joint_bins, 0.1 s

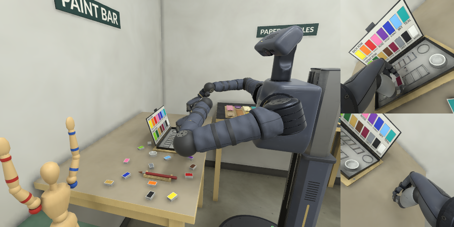R joints 100 81 -102 122 69 -53 35, 495 -313 67, 5 2 -100, 97 25 5, 0, tips 14 37 123, 19 48 125, 6 44 68, -10 41 61, -21 40 55. L joints 69 15 -77 117 33 -109 89, 473 -13 35, 6 0 -100, -100 -8 -6, 16, tips 15 -24 124, 15 -65 125, 7 -45 64, -10 -42 58, -21 -41 52. Torso joints 617. Camera 226 866 433, 33 -90 -28, -94 -34 -1

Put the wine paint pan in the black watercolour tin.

128 128 128 128 128 128 128 0 128 128 128 128 128 128 128 128 128 128 128 128 128 128 128 128 128 128 128 128 128 128 0 128 128 128 128 128 128 128 128 128 128 128 128 128 128 128 128
